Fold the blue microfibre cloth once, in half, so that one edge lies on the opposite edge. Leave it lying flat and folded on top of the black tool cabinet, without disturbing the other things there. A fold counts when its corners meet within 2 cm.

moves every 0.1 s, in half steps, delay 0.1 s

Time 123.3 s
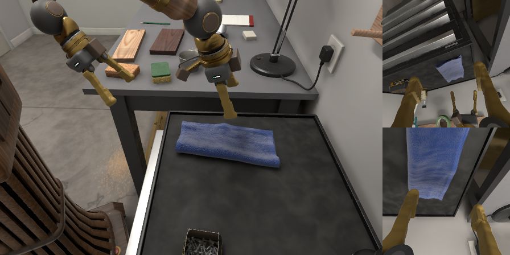C542 R517591373532594509516485598100e434504338 L448588382557581487523500597100e386495437

R406466505485508534500 L446450530506500527500
R424474504488506529500 L457462525504500522500
R447482503492504521500 L468476518503500516500
R467490501 L480486510501500510500
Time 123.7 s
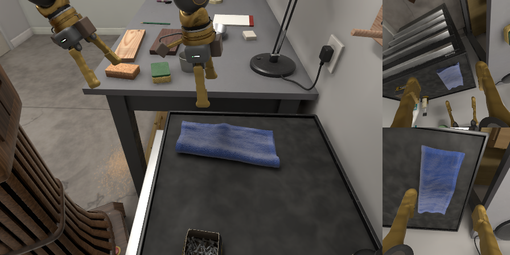C542 R502585374513599499522498597100e428499341 L439580388543590490523500597100e373483436

R481494499 L488494503502500506500
hold
hold
hold
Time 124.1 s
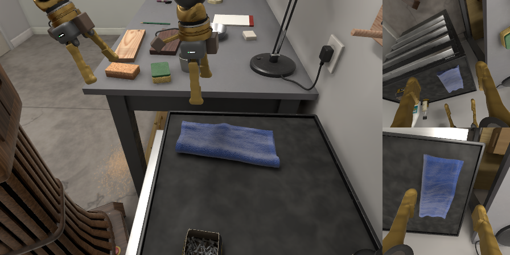C542 R500584374511599498523499597100e427499342 L438579389541591490523500597100e372483438

hold
hold
hold
L497498497
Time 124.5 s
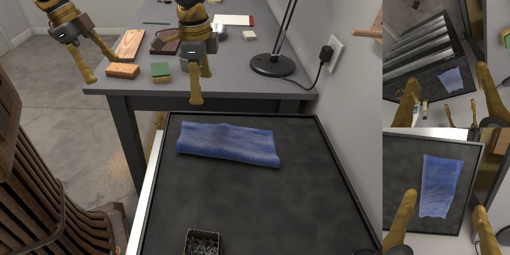C542 R500584374511599498523499597100e428499342 L438579389541591491523500597100e372483438

hold
hold
hold
hold
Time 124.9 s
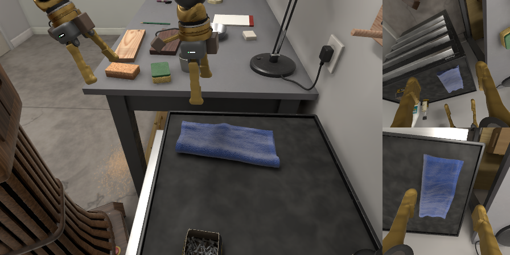C542 R500584374511599498523499597100e428499342 L439579389541591491523500597100e372483438

done
